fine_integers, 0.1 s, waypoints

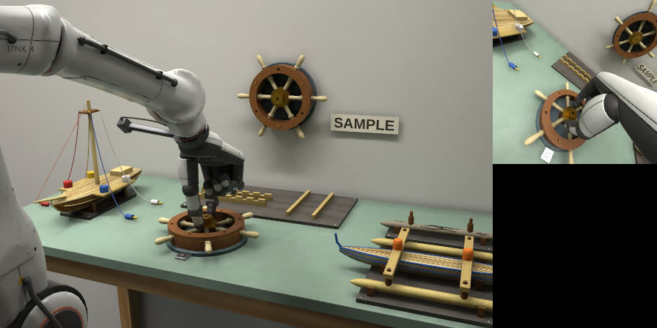R 526 -11 57, -1 -1 -100, 100 3 -1, 21, tips 22 37 177, 22 97 178, 9 62 106, -14 57 94, -31 56 85. Base. Camera -350 -477 436, 89 38 -27, 38 -92 -3
52644,-1116,5691,21826,22590,-170,2105,2174,3685,17702,2160,9661,17817,881,6179,10554,-1428,5710,9380,-3058,5557,8482,0,0,0

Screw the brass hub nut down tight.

52705,-1058,5646,17511,26135,73,2161,2195,3681,17608,2190,9651,17789,834,6138,10546,-1439,5730,9375,-2952,5496,8407,51,-12,3
